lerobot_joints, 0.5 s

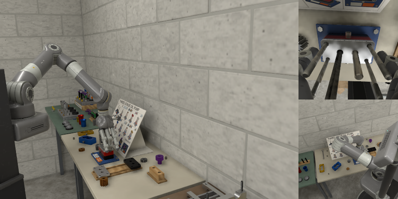R joints -25 61 -61 125 63 60 21, 439 -192 85, 0 0 -100, -57 -82 0, 122, tips 0 -73 176, 30 117 163, 0 72 178, -30 118 163. Torso joints 868. Base. Camera -706 -1123 645, 86 47 -21, 48 -88 -3
{"j1.pos": -25.3, "j2.pos": 61.2, "j3.pos": -60.6, "j4.pos": 125.0, "j5.pos": 63.2, "j6.pos": 59.5, "j7.pos": 20.6, "grip.pos": 80, "thumb_x.pos": 0.0, "thumb_y.pos": -73.1, "thumb_z.pos": 176.3, "index_x.pos": 30.3, "index_y.pos": 116.5, "index_z.pos": 163.4, "middle_x.pos": 0.0, "middle_y.pos": 71.9, "middle_z.pos": 178.3, "ring_x.pos": -30.3, "ring_y.pos": 117.8, "ring_z.pos": 162.7, "t1.pos": 868.3, "forward.pos": 0.0, "left.pos": 0.0, "turn_left.pos": 0.0}

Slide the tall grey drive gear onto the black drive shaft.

{"j1.pos": -26.5, "j2.pos": 58.2, "j3.pos": -62.9, "j4.pos": 125.6, "j5.pos": 59.0, "j6.pos": 60.1, "j7.pos": 20.1, "grip.pos": 78, "thumb_x.pos": 0.0, "thumb_y.pos": -71.1, "thumb_z.pos": 176.4, "index_x.pos": 30.3, "index_y.pos": 124.5, "index_z.pos": 157.4, "middle_x.pos": 0.0, "middle_y.pos": 69.0, "middle_z.pos": 178.3, "ring_x.pos": -30.3, "ring_y.pos": 124.3, "ring_z.pos": 156.9, "t1.pos": 868.2, "forward.pos": 0.0, "left.pos": 0.0, "turn_left.pos": 0.0}
